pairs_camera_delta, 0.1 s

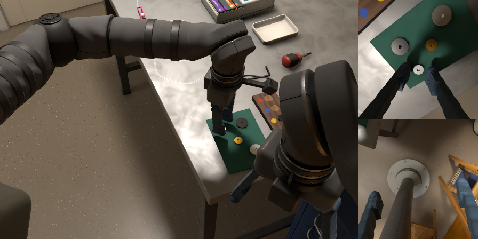R 144 140 602, 3 60 80, 79 47 -38, 124. L 102 7 1007, 3 60 80, -45 72 -52, 27. Camera 847, -3 -60 -80

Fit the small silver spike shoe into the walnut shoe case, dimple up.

R: position x=+0 y=+0 z=+0 | L: position x=+0 y=+6 z=+6 rotation rx=-0.2 ry=-4.3 rz=-5.8
